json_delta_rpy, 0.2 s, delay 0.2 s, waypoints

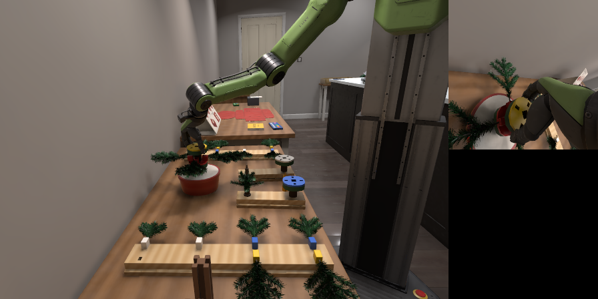R 379 -565 884, -22 8 -97, -22 -98 -3, 63, tips 15 5 124, 24 83 125, 6 83 125, -10 43 56. Base. Camera 985 59 1170, -73 -60 -32, -62 79 -5

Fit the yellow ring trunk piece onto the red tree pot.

{"arm": {"position": {"x": 0.4, "y": 0.3, "z": 0.5}, "rotation": {"roll": -0.6, "pitch": 0.1, "yaw": 0.0}, "grip": 0.73, "thumb": {"thumb_x": -0.1, "thumb_y": -4.3, "thumb_z": -0.1}, "index": {"index_x": 0.2, "index_y": 3.7, "index_z": 0.1}, "middle": {"middle_x": 0.0, "middle_y": 3.6, "middle_z": 0.2}, "ring": {"ring_x": 0.0, "ring_y": -0.9, "ring_z": -0.1}}}
